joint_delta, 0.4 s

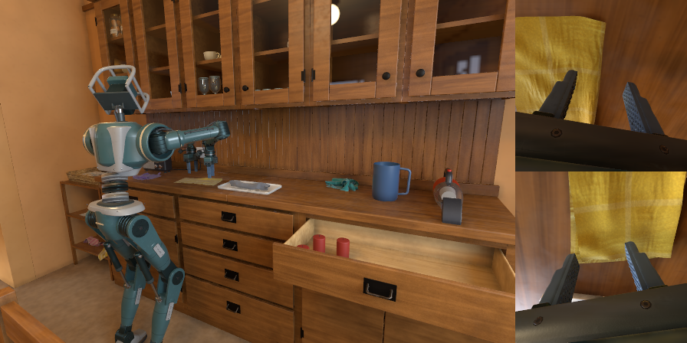R joints 100 32 -111 91 -82 74 -56, 496 -151 240, 0 0 -100, 93 37 0, 56. L joints 88 13 -95 63 91 -85 -40, 563 63 240, 0 0 -100, 100 0 0, 56. Torso joints 438. Base. Camera -845 -1265 599, 85 49 -20, 50 -87 -3

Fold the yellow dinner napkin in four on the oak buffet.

R496497510535486503361500 L500474496469505503320500 T501
